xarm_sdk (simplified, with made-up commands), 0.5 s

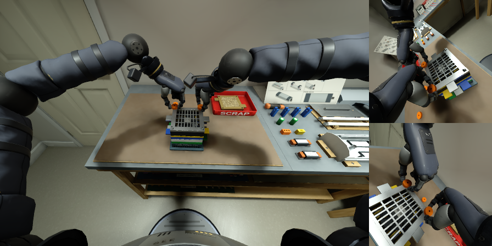R 503 -66 151, 1 1 -100, 95 32 1, 10, tips 14 30 124, 15 64 125, 7 45 63, -10 43 56, -22 41 51. L 504 38 151, 1 1 -100, 3 100 1, 10, tips 18 -29 124, 15 -63 125, 7 -45 63, -10 -42 56, -22 -42 51. Base. Head 0 48. Camera 128 0 467, 67 0 -74, 0 -100 0
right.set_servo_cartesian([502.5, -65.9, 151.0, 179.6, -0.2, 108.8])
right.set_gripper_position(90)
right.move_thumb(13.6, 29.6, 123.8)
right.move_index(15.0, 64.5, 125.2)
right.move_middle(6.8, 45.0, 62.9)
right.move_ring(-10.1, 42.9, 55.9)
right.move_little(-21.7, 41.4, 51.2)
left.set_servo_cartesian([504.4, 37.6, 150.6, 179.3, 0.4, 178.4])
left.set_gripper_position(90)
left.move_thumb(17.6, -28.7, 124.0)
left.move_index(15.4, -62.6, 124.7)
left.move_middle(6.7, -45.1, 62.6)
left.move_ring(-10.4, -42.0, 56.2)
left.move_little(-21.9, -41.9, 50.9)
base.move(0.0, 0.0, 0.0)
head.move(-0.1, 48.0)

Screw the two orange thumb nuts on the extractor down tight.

right.set_servo_cartesian([502.5, -64.3, 150.5, 180.1, 0.2, 47.4])
right.set_gripper_position(0)
right.move_thumb(15.8, 38.6, 121.3)
right.move_index(17.1, 54.3, 122.4)
right.move_middle(6.8, 45.0, 62.8)
right.move_ring(-10.2, 43.2, 55.6)
right.move_little(-21.1, 40.6, 51.4)
left.set_servo_cartesian([506.9, 37.4, 150.5, 179.7, 0.0, 116.7])
left.set_gripper_position(0)
left.move_thumb(13.5, -39.6, 121.0)
left.move_index(16.7, -53.9, 122.1)
left.move_middle(6.7, -45.2, 62.6)
left.move_ring(-10.7, -42.2, 56.1)
left.move_little(-21.5, -41.9, 50.8)
